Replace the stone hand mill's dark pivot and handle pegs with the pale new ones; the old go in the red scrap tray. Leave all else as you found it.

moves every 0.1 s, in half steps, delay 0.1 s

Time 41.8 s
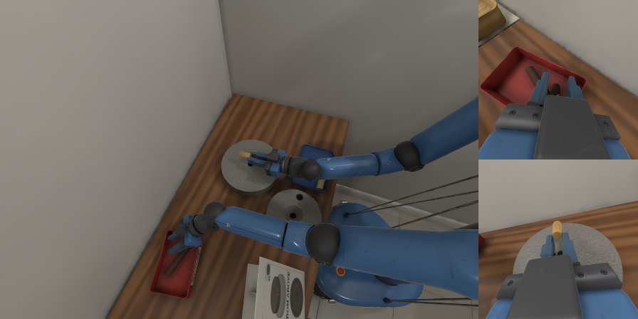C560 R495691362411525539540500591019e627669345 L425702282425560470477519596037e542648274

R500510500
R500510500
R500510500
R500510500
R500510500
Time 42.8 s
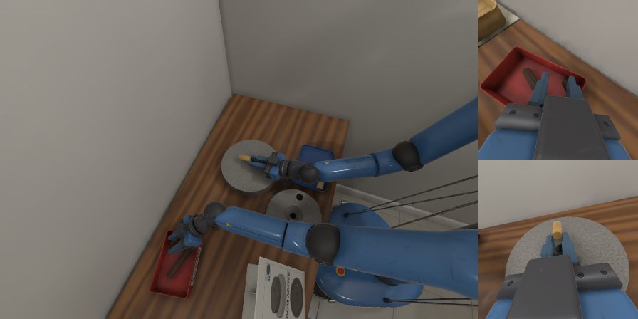C560 R495697362411525539540500591019e626668344 L425702282425560470477519596037e542648274

hold
R500498500500500500519
hold
hold
hold
hold
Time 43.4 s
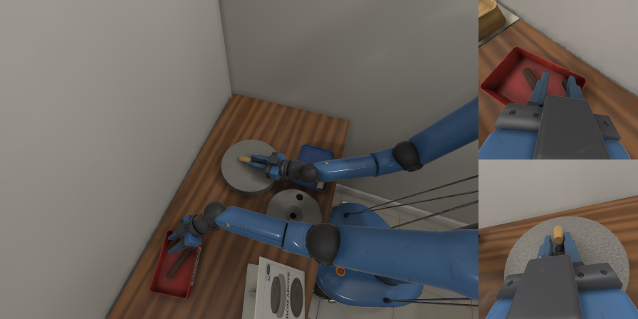C560 R495698362411525539540500591033e626668345 L425702282425560470477519596037e542648274

hold
hold
hold
R501480499 L501482499
R500458500 L501464499
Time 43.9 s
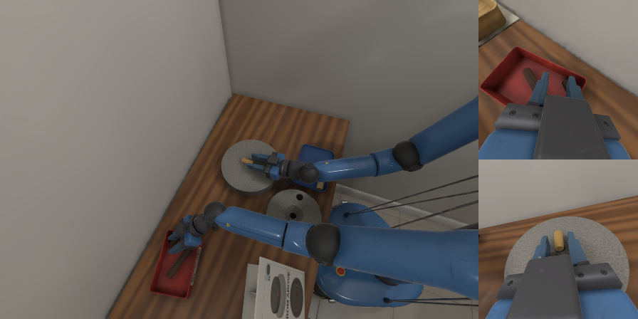C560 R495697362411525539541500591038e626668345 L425702282425560470477519596037e542648274

R500446500 L500452500
R500442500501500499500 L501448501
R501444499507498496500 L507450502503498503500
R500446500517496492500 L517454500507496504500
R501456501539492480500 L538464502508496503500
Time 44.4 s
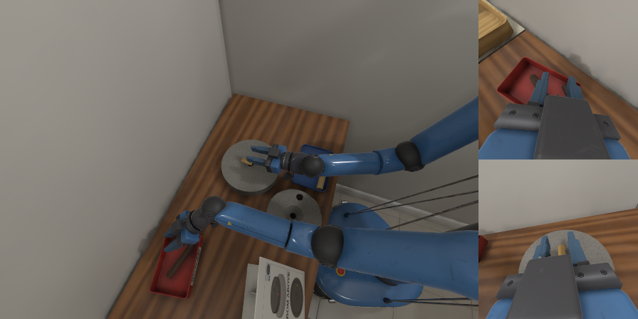C560 R495682362411525539539495592038e627669345 L426689282425559471476517596037e545651273

R501466501559486466500 L564478503506496500500
R503482500568482458500 L585494505503496497500
R503494500569478454500 L598504504503496494500
R503504500568474449500 L605510505502500493500
R503508500566472448500 L606514504502502493500
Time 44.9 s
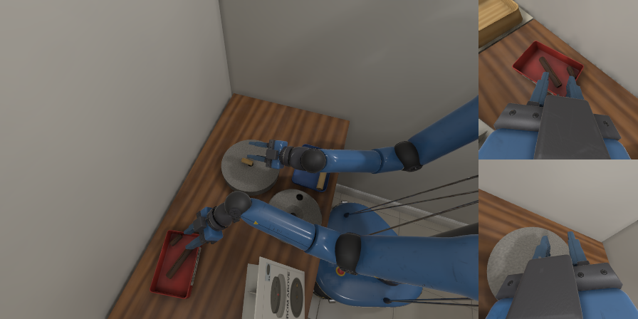C560 R496677362415533541512435576038e625668344 L447686284427562472474513596037e561662270

R501512499566468451500 L606516504499502493500
R503512497566464451500 L605516505499504493500
R504514499563462451500 L605516505499508493500
R504514499562460452500 L606518504499510493500
R504514499562456452500 L605518503500510492500
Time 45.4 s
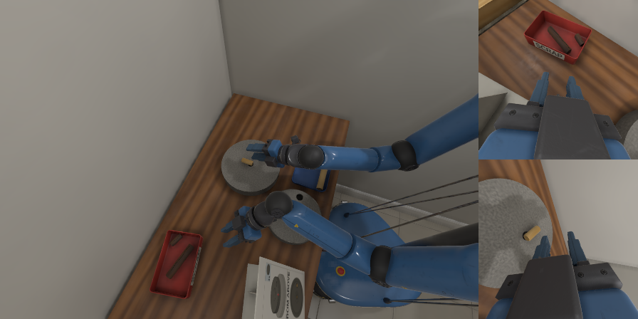C560 R496680361421547539457412518038e622667344 L477690285430567476480514597037e583671263

R501514499561454453500 L603518501500512492500
R501514499559452455500 L605520500503512492500
R503516497558448456500 L605520494506512492500
R504516496555446456500 L604520487510512490500
R504514496553446457500 L601520481514510489500
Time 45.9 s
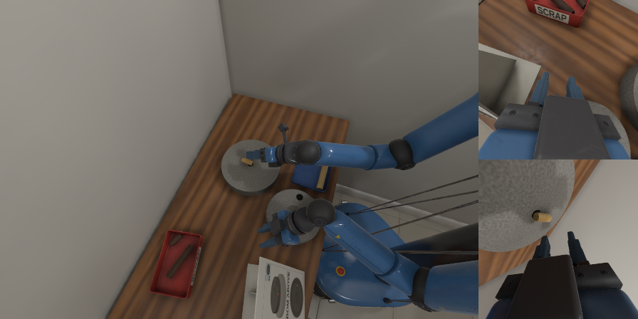C560 R497685361427559534433447448038e619666345 L506694285433573486493512599037e606673251

R503514497552446462500 L591520477514506489500
R504512499545450466500 L576520472513502490500
R503510500533460474500 L556516475509500492500
R501506499523472484500 L537510478504498493500
R500504500513484490500 L517506489
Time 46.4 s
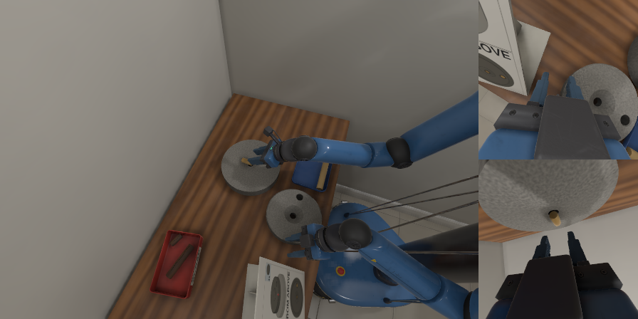C560 R498688360433568529457496410038e616664346 L527699279439579497497501600037e626668237

L504502496501500499500
R500500500
L500500500
R500502500
R496514501
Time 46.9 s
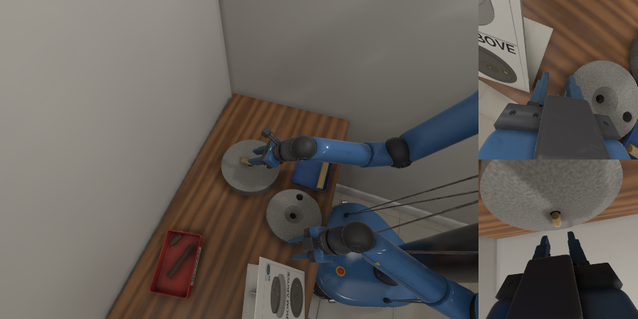C560 R498688360433569528461500408038e616664346 L528699278440580498496500600037e629668236

R490528504500502500500
R486536505
R484540507
R487538507
R490532504500502500500
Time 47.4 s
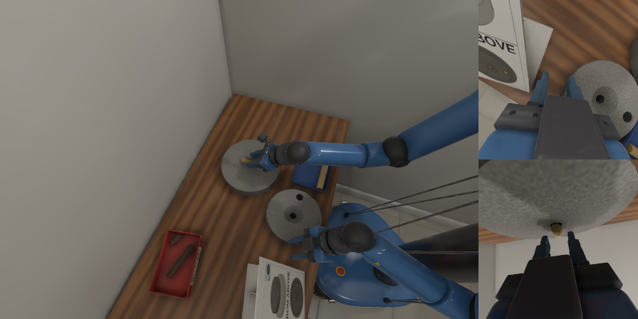C560 R495698362434569529460500408038e614663346 L528700278440580498496500600037e629668236

R494518503
hold
hold
hold
R500500500500500500463
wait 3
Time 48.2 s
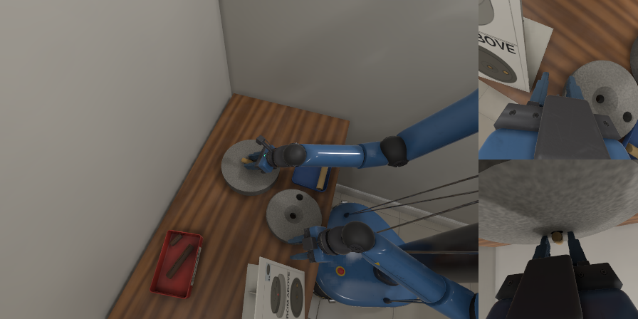C560 R494701362434569530459500409038e612662346 L528700278440580498496500600037e629668236

hold
hold
hold
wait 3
R501480499
R501460499497502503500
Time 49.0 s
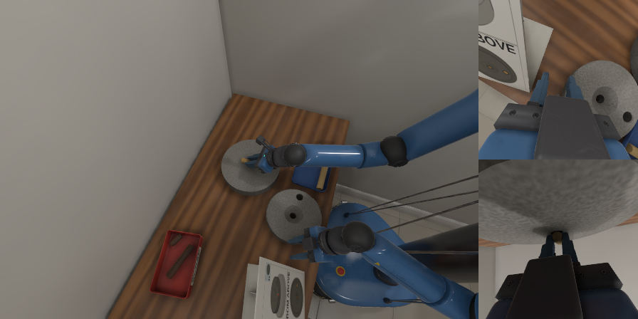C560 R494701362434569530459500409019e612662346 L528700278440580498496500600037e629668236

R500456500483512508500
R500464500469526513500
R500470500453540517500
R500476500440548521500
R501482499434550521500
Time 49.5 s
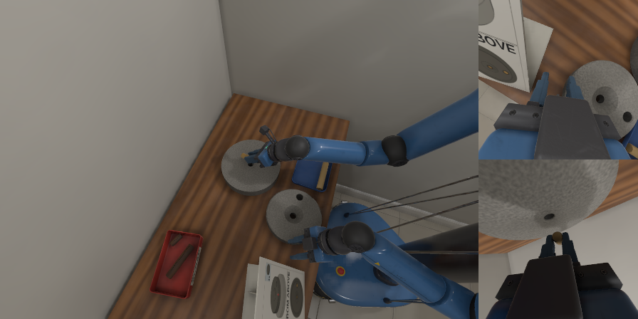C560 R494691362433569526444476421019e612662347 L528700278440580498496500600037e629668236

R504488499434550518500
R503490500436552517500
R503490500435552515500
R503492500432552512500
R503492500430552511500
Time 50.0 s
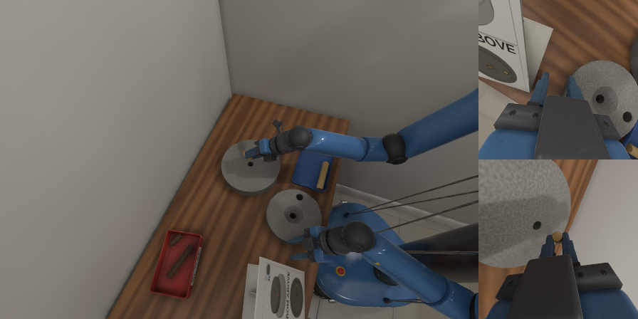C560 R494687362431570516428432485019e613663349 L528700278440580498496500600037e629668236

R503492500432552510500
R506494500432552507500
R504496499433552505500
R504498499432552504500
R503502500432552501500
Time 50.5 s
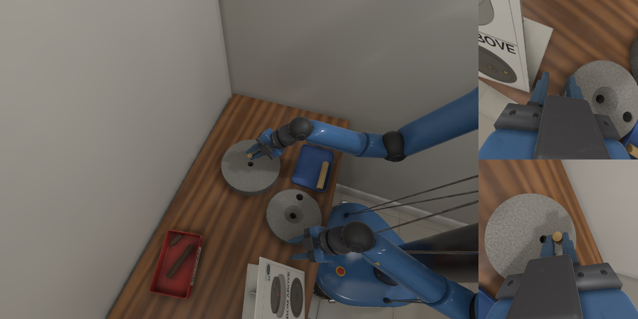C560 R495686362430571504446444563019e614663351 L528700278440580498496500600037e629668236

R503508500434552497500
R503516497441546496500
R501522499451538495500
R501528499469524496500
R501530499487510498500
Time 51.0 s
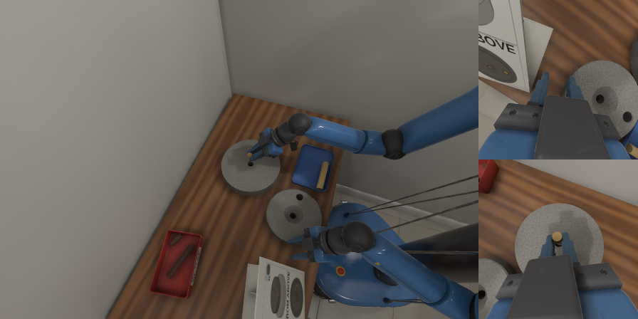C560 R496689361431572493484494599019e614663353 L528700278440580498496500600037e629668236

R501520499497504500500
R500506500
R500500500500500500500
R500500500
hold
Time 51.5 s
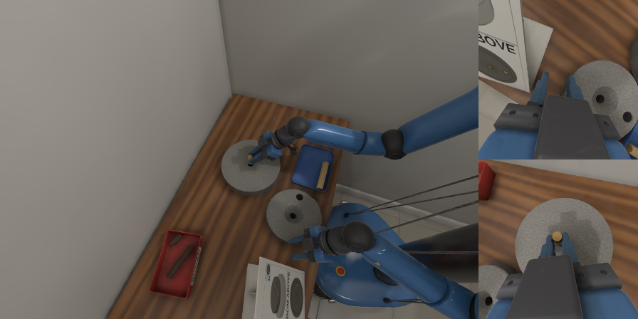C560 R496693361431572493489500599019e614663353 L528700278440580498496500600037e629668236

R500504500
R500508500
R500510500
R500510500
R500510500
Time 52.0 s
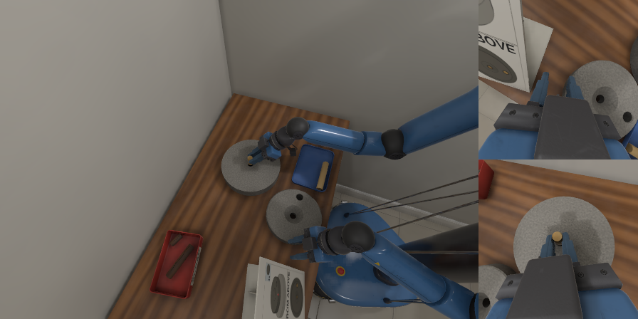C560 R496695361431572493489500599019e615663353 L528700278440580498496500600037e629668236

R500510500
R500510500
R500510500
R501510501
R501512501
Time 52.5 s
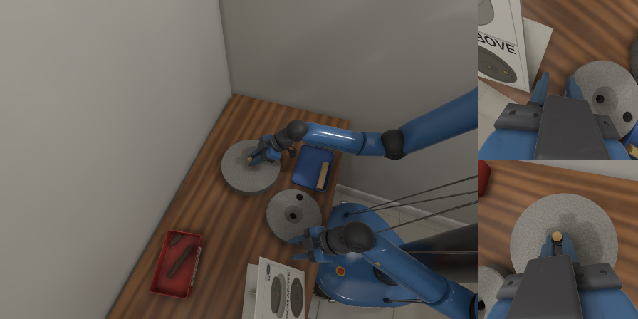C560 R496698361431572493489500599019e615663353 L528700278440580498496500600037e629668236

R500512500
R500510500
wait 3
R500500500500500500519
hold
hold
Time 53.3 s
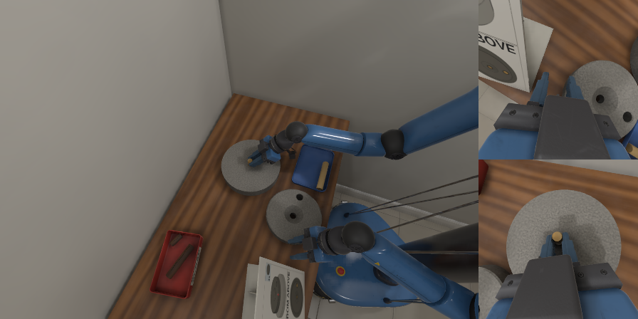C560 R496701361431572493489500599019e615664353 L528700278440580498496500600037e629668236

hold
hold
hold
hold
hold
R501480499 L500500500500500500463
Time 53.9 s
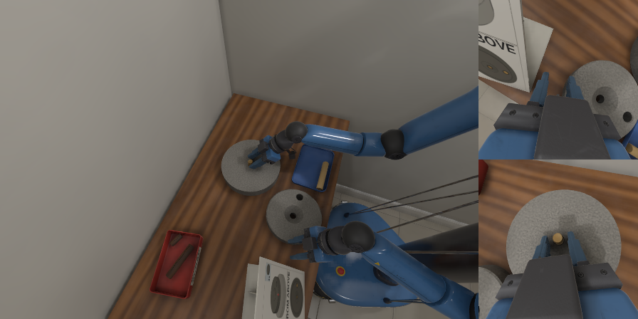C560 R496701361431572493489500599038e615664353 L528700278440580498496500600037e629668236

R501462499
R503458497
R509462495503502500500
R527478485504504496500
R549496470504504493500
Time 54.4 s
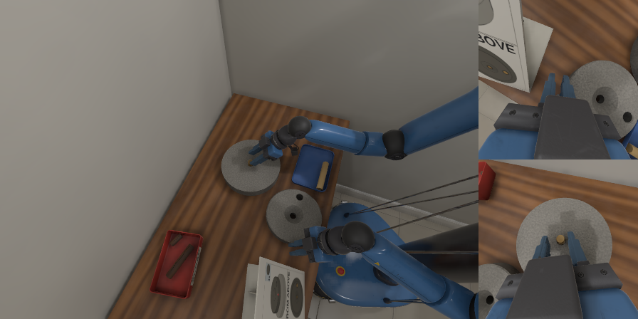C560 R498692360432573494490499600038e615664353 L528700278440580498496500600007e629668236

R570510458504504493500
R583518448503504492500
R585522447500504492500
R576524452499504493500
R556526463496504493500
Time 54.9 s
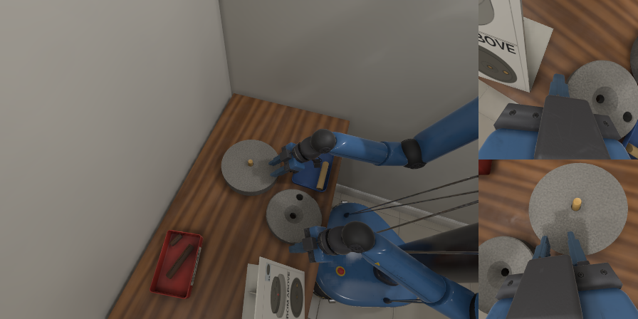C560 R518696348437578499494497600038e631670348 L528700278440580498496500600000e629668236

R536522477494504494500
R517514489496502496500
R504504496
hold
R500500500
R500504500500500500462 L500502500
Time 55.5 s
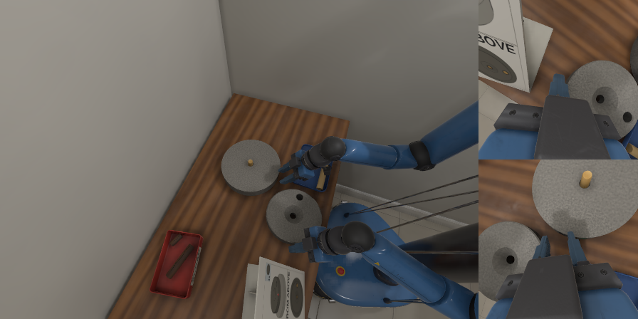C560 R525699343440580498496500600038e638672346 L528700278440580498496500600000e629668236

R500520500 L500512500
R500538500 L500524500
R500548500 L500532500
R500550497 L500536503
R500552483 L499538501
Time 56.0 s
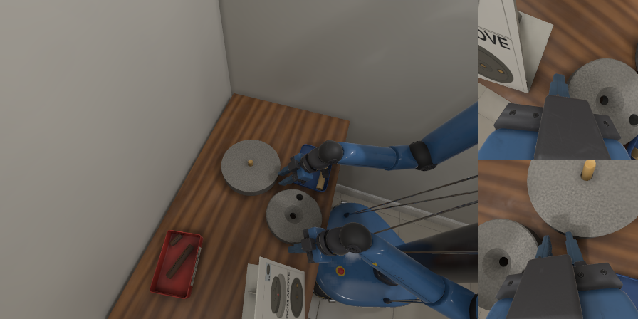C560 R525705344439579499497499600024e640672346 L528704278440580498497500600000e629667236

R496546473 L496538501
R494514473 L496528504
R502502473 L500518508
R505498476 L502506514
R505498479 L502500520
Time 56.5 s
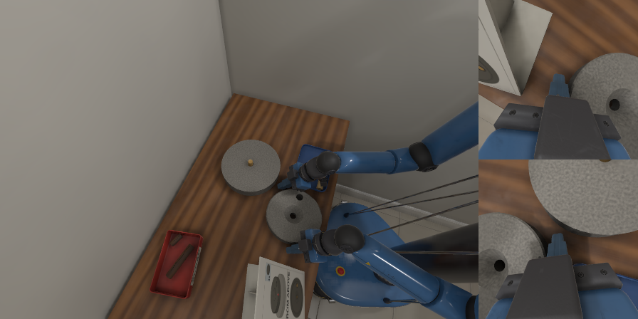C560 R525713338440580498496500600000e640672345 L527713279440580498496500600000e629667235

R501498480 L499500520
R499500479 L499502523
R499500476 L498500524
L498500524503498500500
hold
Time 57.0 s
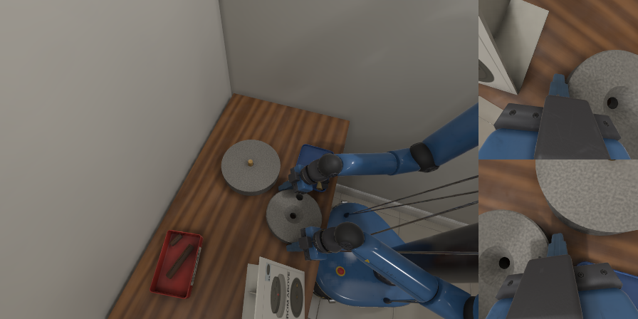C560 R525713336440580498496499600000e640672345 L528713280440580498497501600000e627668235

hold
R501490477 L498490524
R501478475 L498478527
R501460475 L498462527
R502440473 L495440527
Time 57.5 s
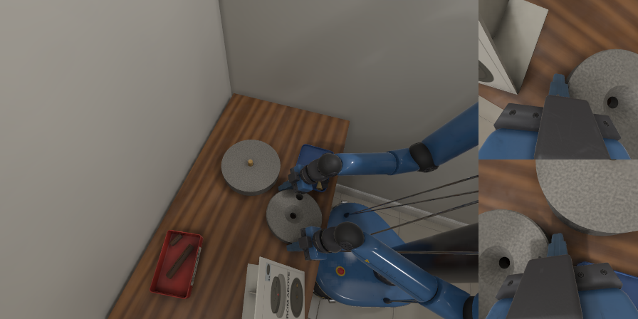C560 R525713336441580498495499600000e640672345 L528713281441581497498502600000e627668235

R504420472 L498420524
R501410475 L498408524
R496416496 L495418513
R490428512 L488428514
R477442531 L477444528
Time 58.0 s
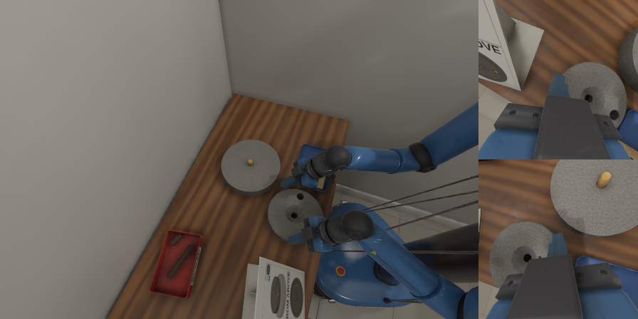C560 R526694333440580497496500600000e636671344 L527694284440580498497500600000e622670237

R466458546 L466460546
R457476560 L457476560
R452490571 L452490571
R447496575 L446496576
R446500574 L446498576
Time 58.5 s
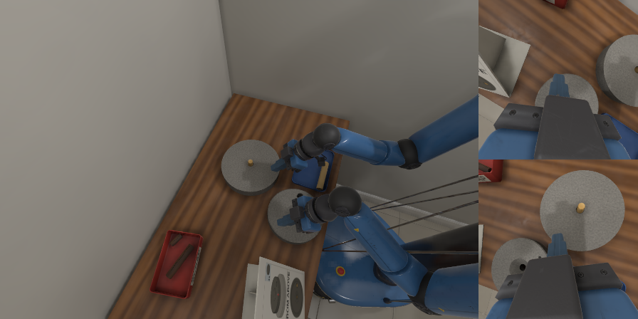C560 R517684345440580498496500600000e625668347 L519684296440580498496500600000e605673251

R446500574 L446500576
R447498575 L447500578
R447498575 L447498578
R447498575 L447498575
R450498572 L450498572
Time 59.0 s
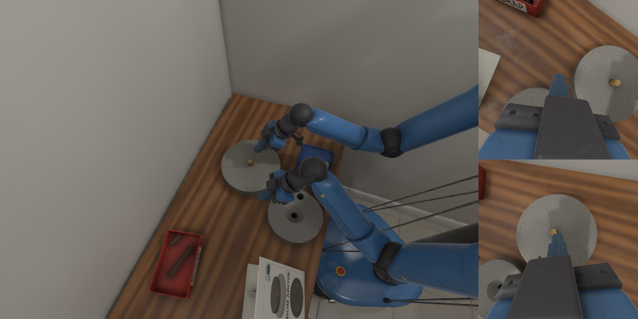C560 R502684365440580498496500600000e610661355 L504684317440580497496500600000e587671269

R455498565 L453500567
R463500551 L463502554
R472504537 L474504539
R485514522 L485512522
R496520507 L494522508
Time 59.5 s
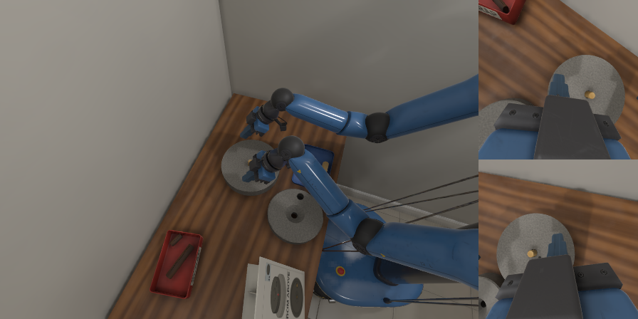C560 R488685384440580498496500600000e599652363 L490685336440580497496500600000e576665282

R500514500 L499516501
hold
hold
R500498500
R501498499 L503500497
